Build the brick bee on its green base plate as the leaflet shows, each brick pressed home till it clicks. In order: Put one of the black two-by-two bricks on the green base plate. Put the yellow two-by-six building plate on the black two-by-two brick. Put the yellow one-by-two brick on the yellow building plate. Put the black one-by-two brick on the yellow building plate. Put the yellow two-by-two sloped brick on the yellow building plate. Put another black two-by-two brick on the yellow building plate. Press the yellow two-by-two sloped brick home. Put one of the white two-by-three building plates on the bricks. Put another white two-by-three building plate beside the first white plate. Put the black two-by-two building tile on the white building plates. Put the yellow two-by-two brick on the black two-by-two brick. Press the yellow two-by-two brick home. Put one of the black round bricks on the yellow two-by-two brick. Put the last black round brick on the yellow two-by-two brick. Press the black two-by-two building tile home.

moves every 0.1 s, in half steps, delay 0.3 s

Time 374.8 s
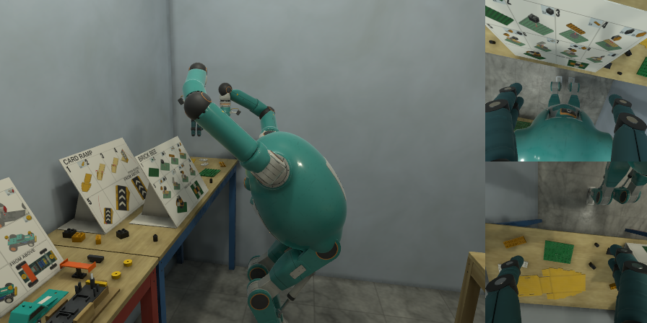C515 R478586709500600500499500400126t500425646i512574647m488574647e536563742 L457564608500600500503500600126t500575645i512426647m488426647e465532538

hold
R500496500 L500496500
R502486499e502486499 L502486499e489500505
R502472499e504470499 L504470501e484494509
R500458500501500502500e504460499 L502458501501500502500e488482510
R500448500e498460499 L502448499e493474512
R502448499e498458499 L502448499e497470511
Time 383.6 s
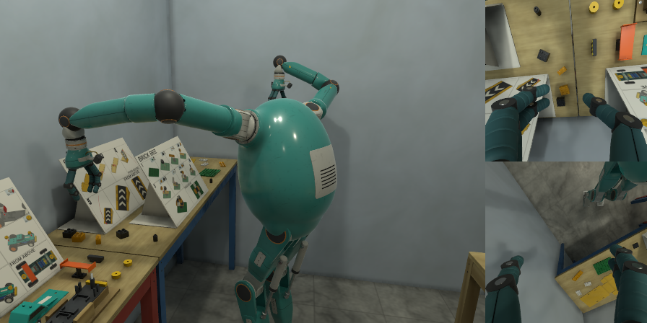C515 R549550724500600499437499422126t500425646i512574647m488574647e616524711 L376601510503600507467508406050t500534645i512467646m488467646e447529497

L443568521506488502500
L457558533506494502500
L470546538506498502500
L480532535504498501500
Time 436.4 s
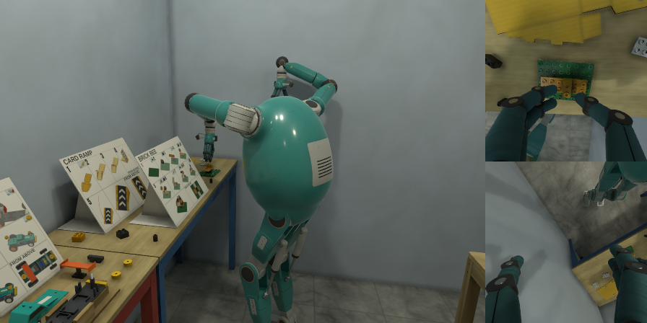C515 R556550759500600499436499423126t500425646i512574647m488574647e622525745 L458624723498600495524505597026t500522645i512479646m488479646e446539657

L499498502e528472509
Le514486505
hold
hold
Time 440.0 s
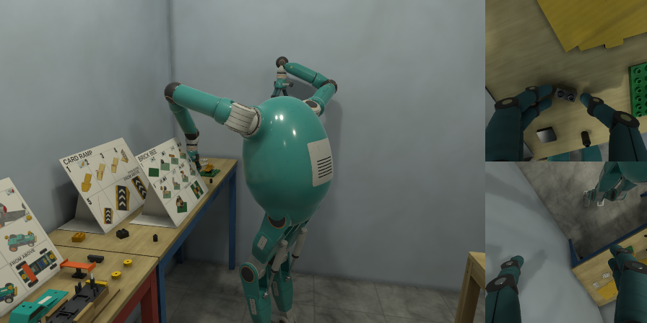C515 R556550759500600499436499423126t500425646i512574647m488574647e622525745 L439640682500600500556500583042t500530645i512471647m488471646e429528630

Lt500497500i500502500m500502500
Lt500488497i500509498m500509498
Lt500495500i500505500m500504500
hold
Lt500503501i500498501m500502501
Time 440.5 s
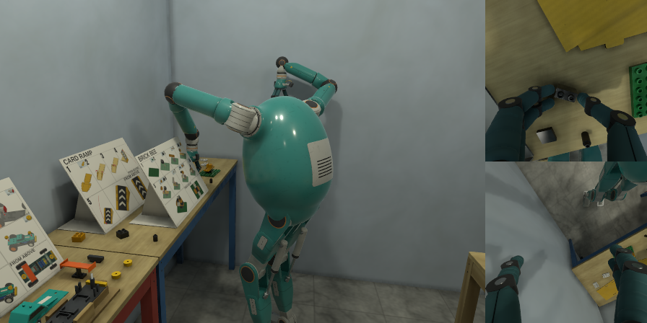C515 R556550759500600499436499423126t500425646i512574647m488574647e622525745 L439640682500600500556500583034t500525645i512475647m488475646e429528630

Lm500504501
Lt500489496i500509497m500507498
Lt500478492i500518494m500514495
Lt500473488i500522492m500516492
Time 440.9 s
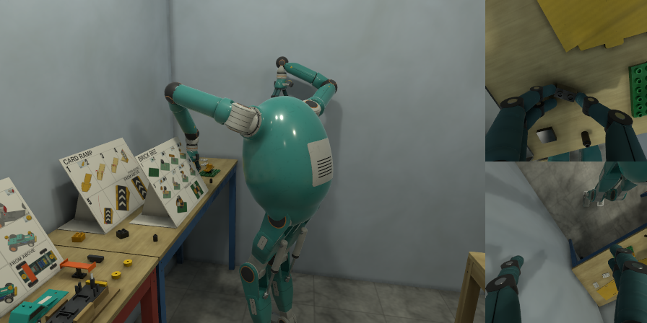C515 R556550759500600499436499423126t500425646i512574647m488574647e622525745 L439640682500600500556500583028t500523646i512476647m488479646e429528630

L500498500t500479491m500511495
L500494500t500484494i500521494m500504499
L500486500t500489496i500521494m500498502
L500474500t500491497i500520494m500497502
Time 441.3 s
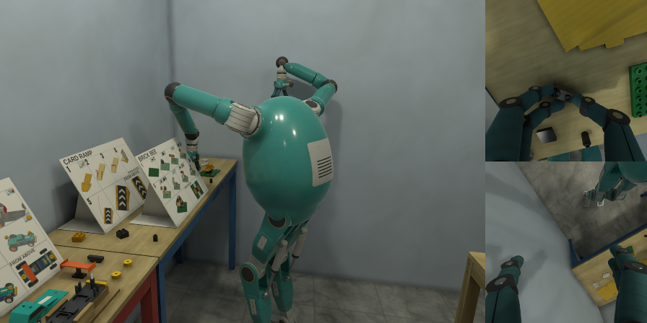C515 R556550759500600499436499423126t500425646i512574647m488574647e622525745 L439640682500600500556500583014t500515643i512475647m488493641e429528630

L501466498t500494498i500518495m500495502
L501466498t500496499i500516496m500494503
L500474500t500497499i500514496m500494502
L500488500t500497499i500512497m500495502
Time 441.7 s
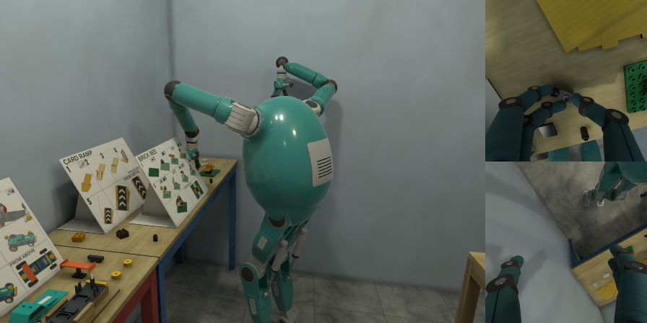C515 R555550759500600499436499423126t500425646i512574647m488574647e622525745 L439635682500600500556500583015t500516644i512474648m488492642e429524628

Lt500497499i500511497m500496501
Lm500497501
Li500511497
L505498511500506500500t500494498i500512497m500501500
